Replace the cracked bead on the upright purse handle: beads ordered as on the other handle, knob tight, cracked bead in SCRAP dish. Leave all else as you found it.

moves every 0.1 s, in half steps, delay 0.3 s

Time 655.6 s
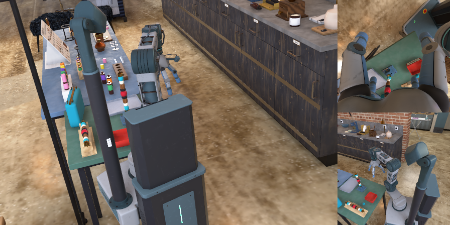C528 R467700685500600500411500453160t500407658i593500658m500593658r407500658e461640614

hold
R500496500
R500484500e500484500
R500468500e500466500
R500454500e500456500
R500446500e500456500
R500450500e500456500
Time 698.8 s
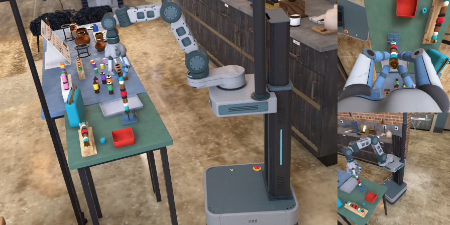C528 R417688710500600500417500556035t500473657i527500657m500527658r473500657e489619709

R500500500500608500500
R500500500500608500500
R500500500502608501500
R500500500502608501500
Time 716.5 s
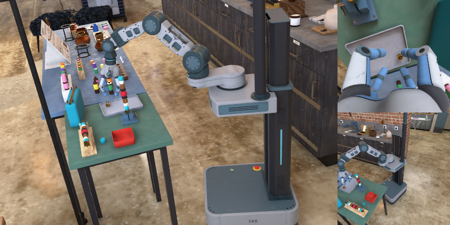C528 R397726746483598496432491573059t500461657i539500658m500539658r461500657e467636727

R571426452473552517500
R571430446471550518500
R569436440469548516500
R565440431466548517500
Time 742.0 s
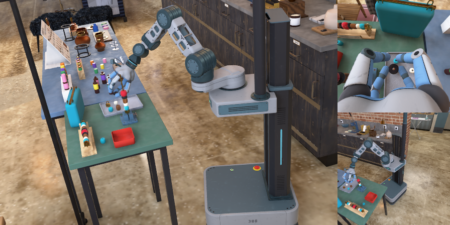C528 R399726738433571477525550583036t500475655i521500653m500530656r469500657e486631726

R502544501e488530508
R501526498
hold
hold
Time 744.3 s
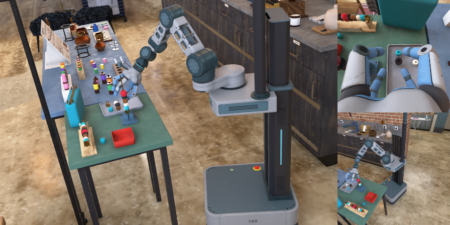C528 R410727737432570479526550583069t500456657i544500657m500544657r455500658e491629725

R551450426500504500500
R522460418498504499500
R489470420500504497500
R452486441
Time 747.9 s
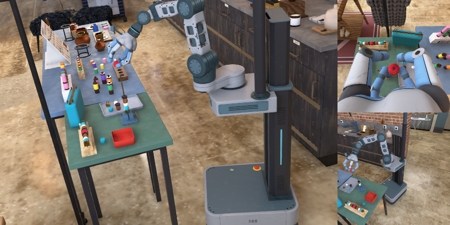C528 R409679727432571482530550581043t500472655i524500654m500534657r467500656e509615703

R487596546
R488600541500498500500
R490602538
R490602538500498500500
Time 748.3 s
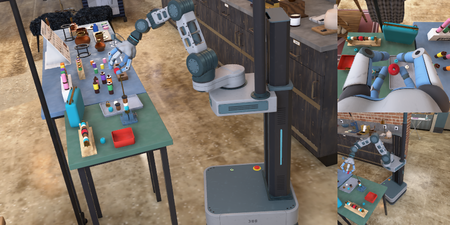C528 R406694739432571480528550582043t500472655i524500654m500534657r467500656e501619714

R491600537
R491598537502498501500
R492592532502498501500
R494586523500498500500
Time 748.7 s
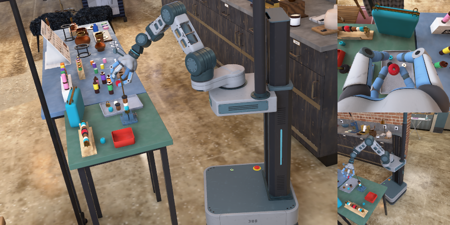C528 R403715747433571478526550582043t500472655i524500654m500534657r467500656e491627727

R496572515
R498560509
R499550504e488534516
R500542500e492530507
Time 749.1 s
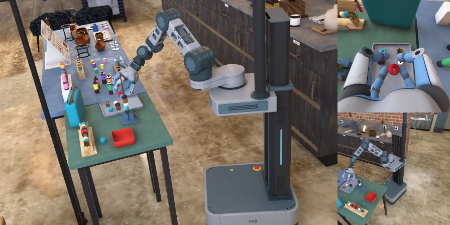C528 R401735753433571477525550583043t500472655i524500654m500534657r467500656e484638739

R501524498
hold
hold
hold
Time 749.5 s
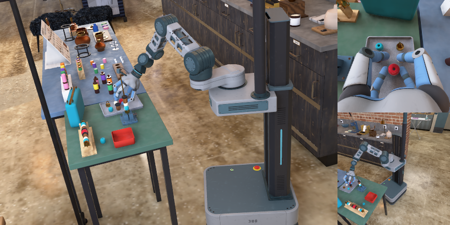C528 R401745754433571477525550583043t500472655i524500654m500534657r467500656e481646743

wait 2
R498498499
R497496498t500498501i503500501m500492498r507500498
R496496499t500493502i510500503m500499500r500500499
R497494500t500488503i516500504m500506501r493500501
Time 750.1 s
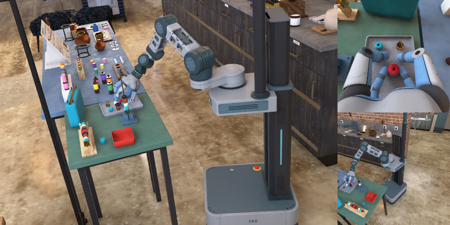C528 R401745754433571478525550583043t500472655i524500654m500534657r467500656e481646743

R503480500t500489502i515500503m500507500r492500501
R512466497m500507500r492500501
R535452479m500504500r496500501
R555444457500502500500m500501500
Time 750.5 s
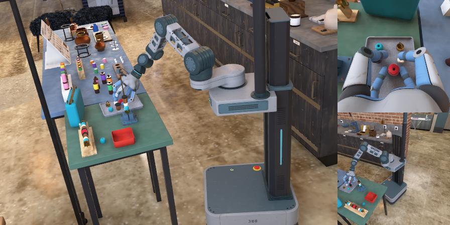C528 R401744754433571478525550583054t500463657i534500657m500537657r463500657e481644743

R568442437500504500500
R572448429i501500500r501500500
R573452428500502500500
R570452425498504499500
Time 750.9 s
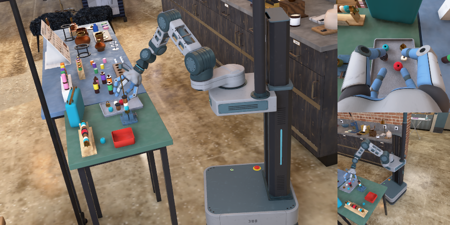C528 R409733748432570479526550583064t500459658i541500657m500542657r458500658e490633733

R563452417
R553454411500502497500
R529460408501504498500
R501466409500504500500e541482413
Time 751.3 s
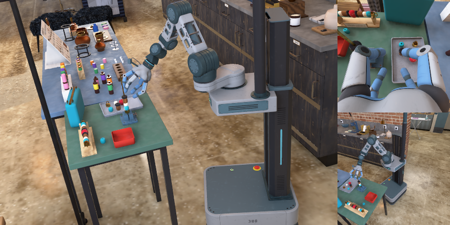C528 R422724734431570480528550582064t500459658i541500657m500542657r458500658e500624721

R460484432498504499500
R429500461
R428506481
R447504489
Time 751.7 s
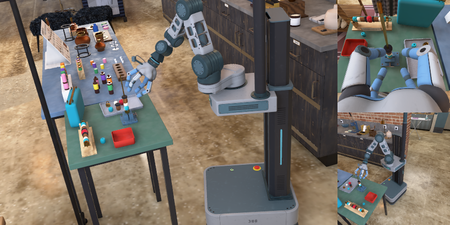C528 R428714713431570483530550581064t500459658i541500657m500542657r459500658e511617700

R473500492
hold
hold
hold
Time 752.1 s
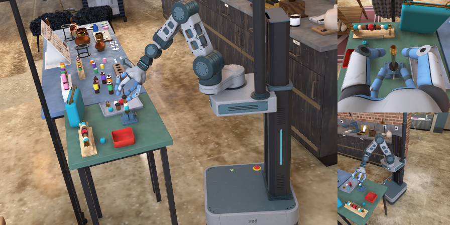C528 R416715709432571483532550581064t500459658i541500657m500542657r459500658e505619700

R499502502t500512500i488500500m500488500r513500500
R499504502
Rt500513500i488500500m500488500r513500500
R502502501t500506500i495500500m500495500r506500500
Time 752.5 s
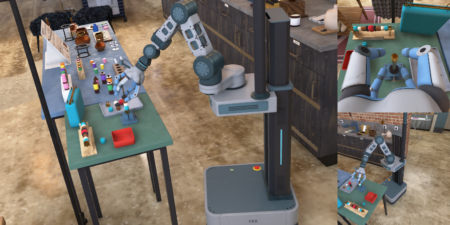C528 R415715709431571483531550581064t500459658i541500657m500542657r459500658e504619700

Rt500501500i499500500m500498500r503500499
Rt500502498i496500498m500493497r508500496
Rt500505497i491500496m500489495r512500494
Rt500507497i489500496m500486495r515500494
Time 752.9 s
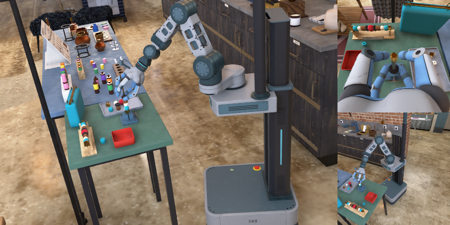C528 R415716709431571483531550581041t500472658i529500657m500533658r469500659e504619700

Rt500505498i492500497m500487495
R500496500t500502499
R500478500
R500454500
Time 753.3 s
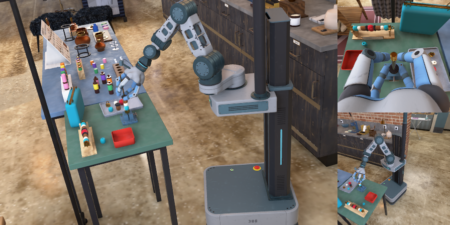C528 R415716709431571483531550581035t500477655i523500655m500531657r470500657e503619701

R500426500
R500406500
R500396500
R499392502
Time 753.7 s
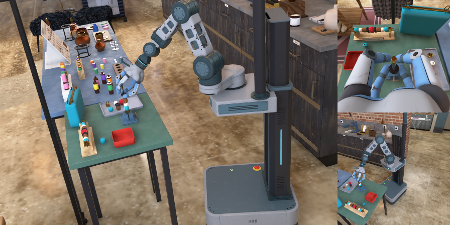C528 R415711709431571483531550581033t500479654i519500653m500531657r470500657e506618699

R496394505
R494402513
R485442547
R476486581500498500500
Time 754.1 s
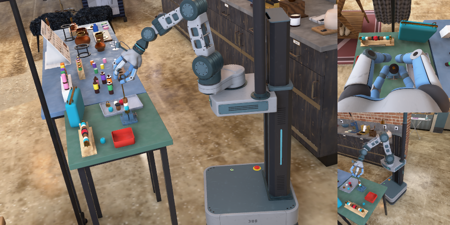C528 R415687709431571483531550581033t500479654i519500653m500531657r470500657e517614691

R470520599500496500500
R472538596499496502500
R478556582499496502500
R481572572500496500500
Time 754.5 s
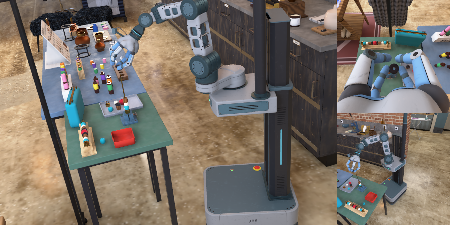C528 R412677718432571483531549581033t500479654i519500653m500531657r471500657e514614695

R482586558500496500500e453534562
R485592547e457538558
R490596541502498501500
R491598544502498501500
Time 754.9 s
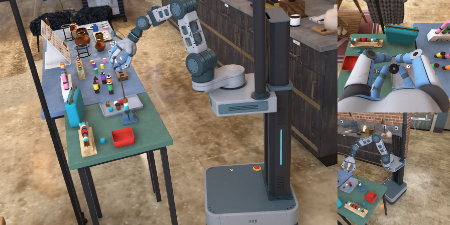C528 R406691738432571480529550582033t500479654i519500653m500531657r471500657e500619715

R489598543500496500500
R489596540
R491590534500498500500
R493580528
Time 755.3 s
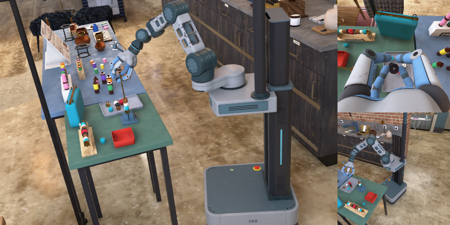C528 R404709746433571479527550583033t500479654i519500653m500531657r471500657e493626724

R496568515
R498558509
R500548503
R502540501
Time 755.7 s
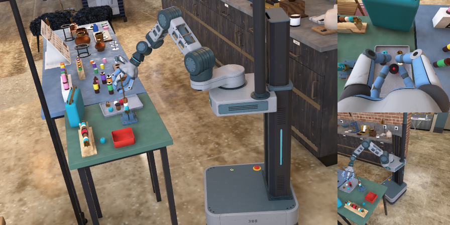C528 R402728753433571477525550583033t500479654i519500653m500531657r471500657e486636737

R500524500500500500500
R500508500
hold
hold
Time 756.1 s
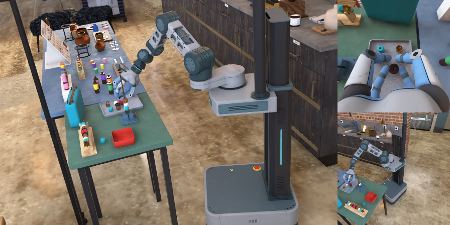C528 R402739754433571478525550583033t500479654i519500653m500531657r471500657e482642742

hold
Rr513500495
R498498499t500496501i505500501m500492497r508500497
R497496500t500488502i513500503m500501499r498500499
R497496500t500484503i519500504m500507500r492500500
R498498499t500487502i516500503m500507500r491500500
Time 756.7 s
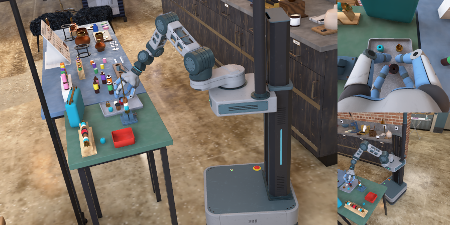C528 R402740754433571478525550583034t500478654i519500653m500531657r470500657e482642742

R498498499i510500502m500507500r492500500
R498496499m500503501r496500501
R500492500m500501500r499500500
R510474497m500499500
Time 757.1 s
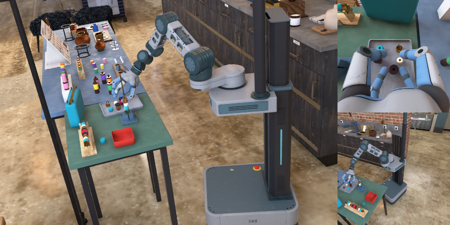C528 R401739754433571478525550583056t500463657i537500657m500538657r462500657e482642742

R523458490
R545452469500502500500e542460454
R561458446500502500500e553456437
R570464431500504500500
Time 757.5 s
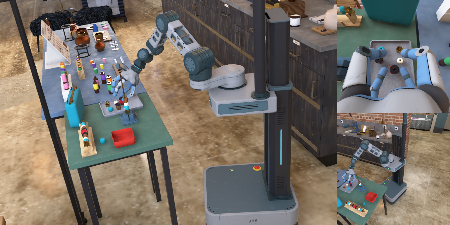C528 R402735754433571478525550583058t500462657i538500657m500539658r461500657e483640741

R572468429
R570470425498504499500
R566472420
R558476414500502500500
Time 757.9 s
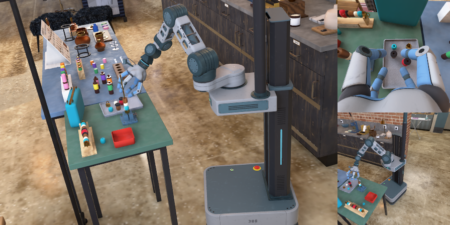C528 R417726741432570480527550582058t500462657i538500657m500539657r461500657e496628726

R545480411501504498500
R518486410500504497500
R486492418498504499500
R451500446
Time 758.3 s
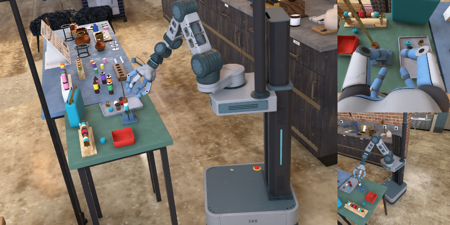C528 R429721725431570481529550582058t500462657i538500657m500539657r461500657e505622714

R431504471500502500500
R434506486
R453502491
R475500496
